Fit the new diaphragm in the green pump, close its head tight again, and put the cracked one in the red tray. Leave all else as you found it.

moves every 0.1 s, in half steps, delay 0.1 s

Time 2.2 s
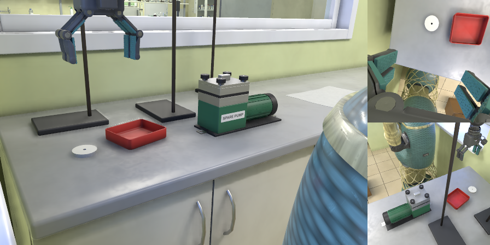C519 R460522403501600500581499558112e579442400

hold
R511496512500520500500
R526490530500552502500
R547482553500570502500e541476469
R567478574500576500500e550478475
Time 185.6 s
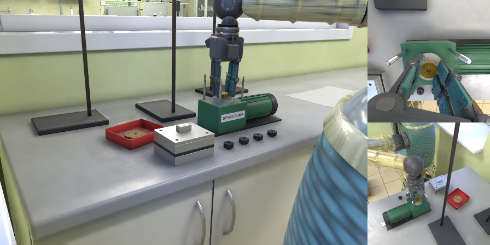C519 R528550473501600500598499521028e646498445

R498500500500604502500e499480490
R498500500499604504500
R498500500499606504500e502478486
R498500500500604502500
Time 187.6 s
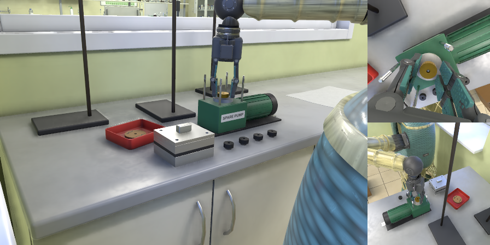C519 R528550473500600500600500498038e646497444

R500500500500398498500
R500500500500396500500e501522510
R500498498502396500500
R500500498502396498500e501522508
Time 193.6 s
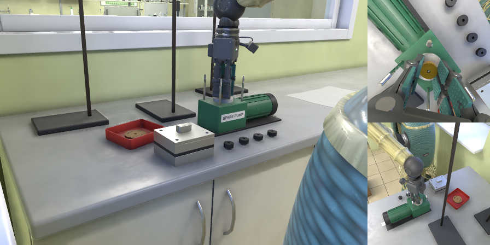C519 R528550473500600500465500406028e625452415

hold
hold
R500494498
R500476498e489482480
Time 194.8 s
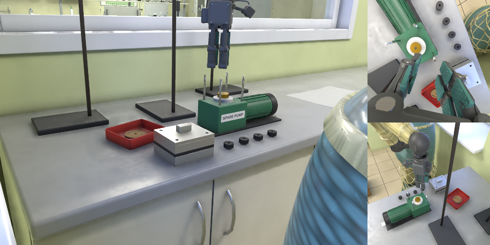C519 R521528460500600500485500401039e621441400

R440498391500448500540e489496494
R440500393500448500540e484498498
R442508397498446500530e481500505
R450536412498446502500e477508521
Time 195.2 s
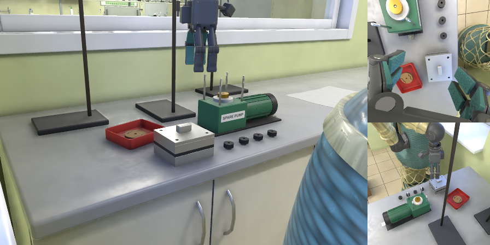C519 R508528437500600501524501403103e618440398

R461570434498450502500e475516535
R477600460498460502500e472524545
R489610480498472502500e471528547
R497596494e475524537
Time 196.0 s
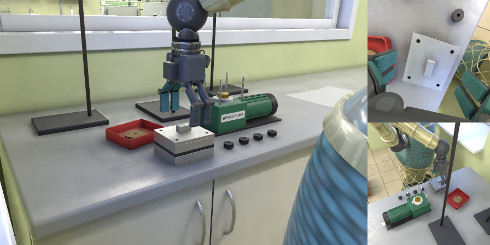C519 R500556424500600500558500418112e608445409

R500500500
hold
hold
R500500500
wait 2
R500520500
R502540500
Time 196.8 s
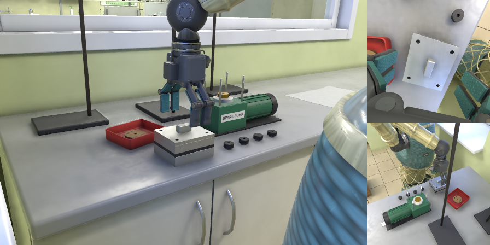C519 R500557424500600500557500418112e608446409

R502554500e482512516
R500556500500502500500e479514519
R500556500
R500550498
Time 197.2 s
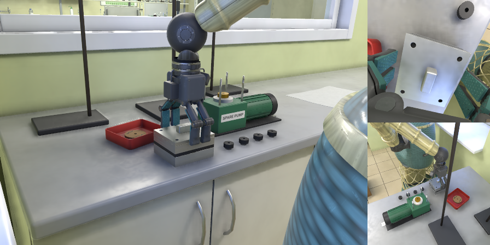C519 R501569425500600500557500418112e604448412

R500534498
R500520500500500500474
R500508500
hold
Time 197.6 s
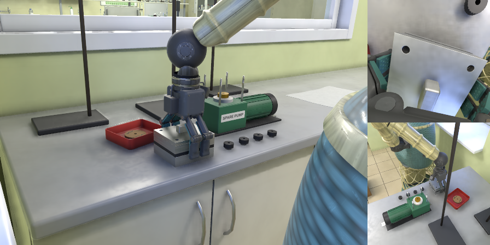C519 R501576425500600500557500418102e599449413

hold
hold
hold
R500480500e516500500
R500456500e527494494
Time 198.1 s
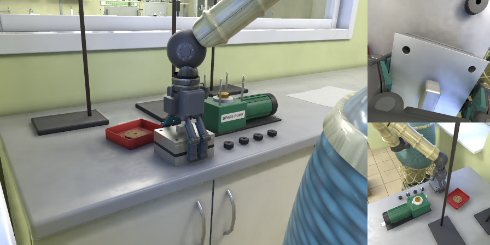C519 R501576424501600500557499418096e599449413

R500422500e539484481
R498388498e544480474
R498376498e547480470
R500378502e543482470
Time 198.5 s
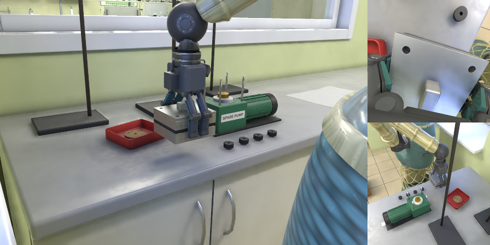C519 R501559424500600500557500418096e606447410

R501380504e538484471
R505380511e536486475
R514394528e536494485
R527412552e539504497
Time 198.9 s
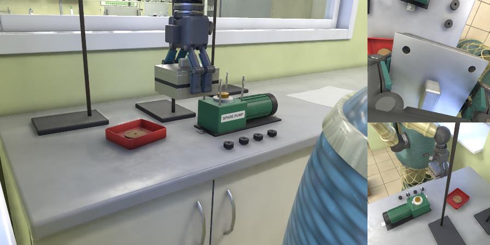C519 R502535426500600500557500418096e615443404

R542448578e542516514
R552478594e543524526
R555494598e540528530
R555494598502500500500e536528529
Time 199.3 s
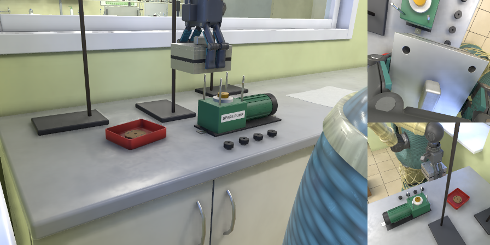C519 R511527443500600499557499418096e624446407

R553492596e533528527
R554494594e529528526
R550504590e522528527
R544512579e517526525
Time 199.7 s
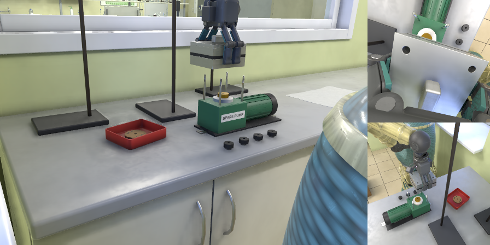C519 R523527465500600499557500418096e631453414

R526520546e510518517
R510520516
R500508498
R499496496
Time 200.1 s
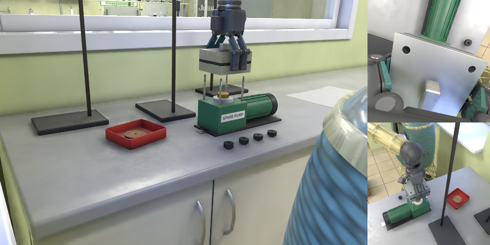C519 R528533474500600500557500418096e634458418

hold
hold
hold
R499490496
R499488494
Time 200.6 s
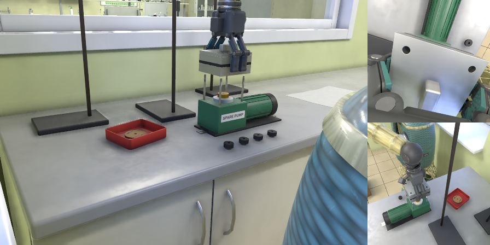C519 R528533474500600500557500418096e634458418

hold
hold
hold
R500498498
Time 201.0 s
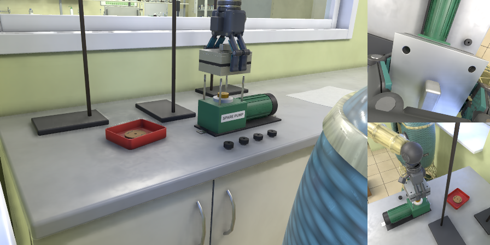C519 R528533473500600500557500418096e634457418

R500504498
R500510498
R500512498
R500514498
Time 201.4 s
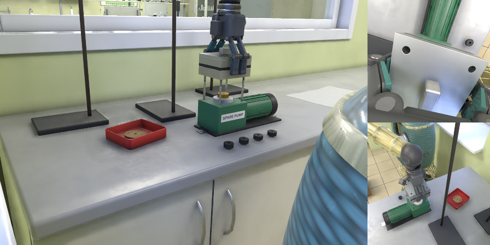C519 R528536473500600500557500418096e634458418

R500512498e501508508
R500512498
R500514498
R501514496
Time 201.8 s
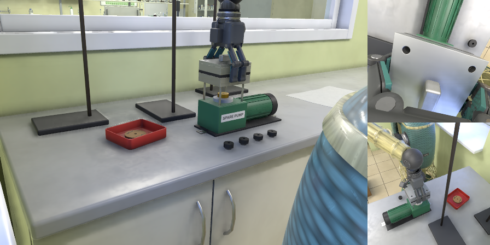C519 R528541473500600500557500418096e634459420

R499512496
hold
R500494498
R500490498
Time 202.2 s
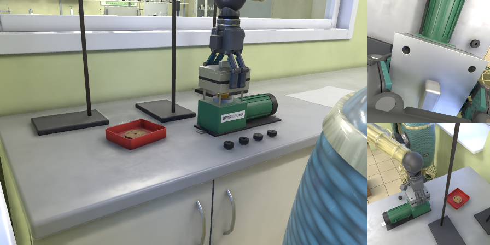C519 R528544473500600500557500418096e634460421

hold
R498492498
R498502498
R501510496
R501516496e499508510
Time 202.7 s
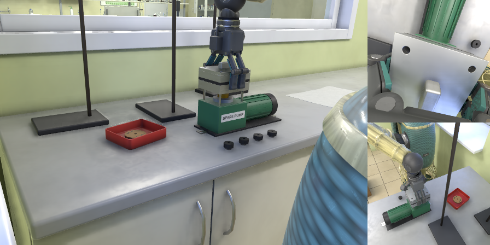C519 R528546473500600500557500418096e633460421

R500516498e499510510
R500514498e497506508
R498514498e495504505
R499512496e495504505
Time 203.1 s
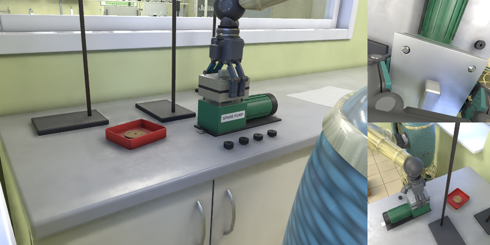C519 R528551473500600500557500418096e633462423

R501512496
R500504498
hold
hold
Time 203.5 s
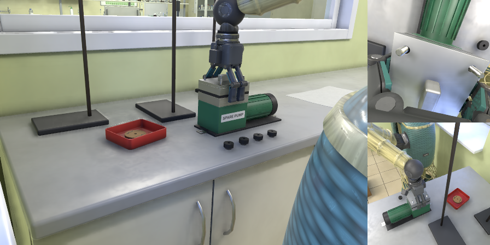C519 R528554473500600500557500418096e633462424

R500502498502500500516
hold
hold
hold
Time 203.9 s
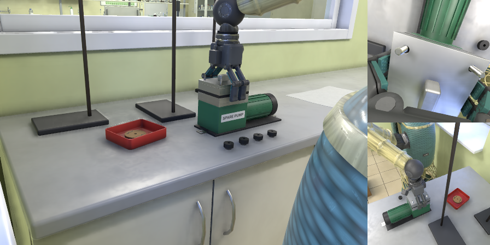C519 R528554473500600500557500418112e633462424

R500490500
R498472500
R498450500e504490488
R500432498e506488485
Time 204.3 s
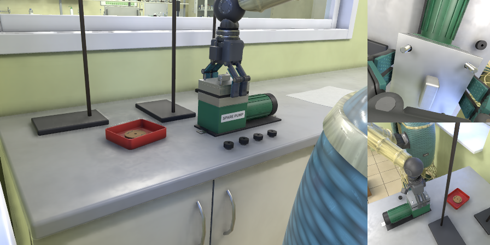C519 R528550473500600500557500418112e633461422

R501416494500486500500e512488484
R500402482500462500500e518492484
R500414456500442498500e528500488
R501450417500430498500e538508491
